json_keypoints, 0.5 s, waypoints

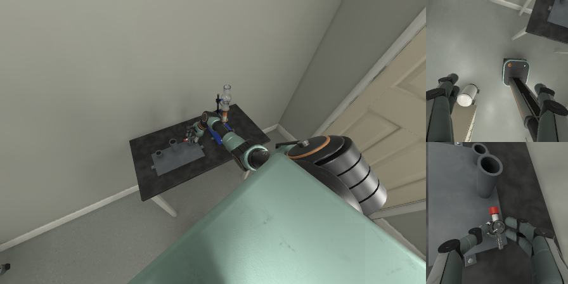R 652 -295 80, 42 38 -82, 89 -32 31, 28, tips 0 -23 146, 12 22 147, -12 22 147. L 314 326 484, 0 0 -100, 0 -100 0, 126, tips 0 75 145, 12 -74 147, -12 -74 147. Base. Camera 111 -46 799, 47 -38 -80, -63 -78 0
{"right": {"points": [601.5, -341.3, 178.2, 631.2, -287.9, 72.2, 673.7, -303.1, 87.1], "thumb": [0.0, -22.5, 145.6], "index": [11.5, 22.1, 146.8], "middle": [-11.5, 22.2, 146.7]}, "left": {"points": [314.5, 326.5, 604.1, 314.2, 253.4, 484.1, 314.2, 399.5, 484.1], "thumb": [0.0, 75.2, 145.4], "index": [11.5, -74.1, 146.5], "middle": [-11.5, -74.1, 146.5]}, "base": [0.0, 0.0, 0.000]}

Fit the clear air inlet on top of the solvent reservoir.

{"right": {"points": [603.3, -339.0, 170.8, 637.3, -287.9, 66.1, 670.1, -300.0, 77.3], "thumb": [0.0, -13.4, 143.0], "index": [11.5, 14.7, 144.7], "middle": [-11.5, 15.4, 145.3]}, "left": {"points": [314.0, 325.5, 604.5, 313.8, 252.4, 484.5, 313.9, 398.5, 484.5]}}
